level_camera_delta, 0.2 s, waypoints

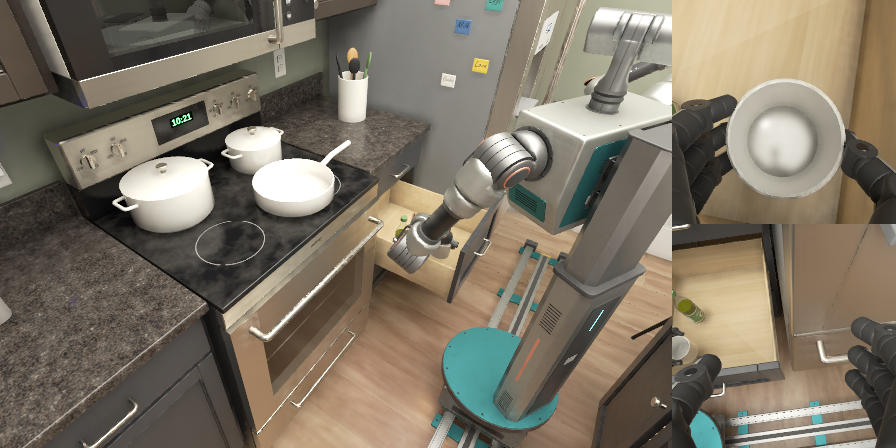R 796 675 1412, -54 71 45, 64 0 77, 99, tips 0 -59 145, 23 58 147, 0 57 146, -23 57 147. L 446 1071 1224, 26 83 50, 88 0 -47, 75, tips 0 48 145, 23 -43 146, 0 -45 147, -23 -40 146. Base. Camera 1657, 0 62 78, 100 0 0

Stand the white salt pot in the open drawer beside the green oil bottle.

R500500500500500500501t500500500i500500501m500500500r500500500 L498548495499499501486t500486499i500509499m500506500r500508499 B500500500
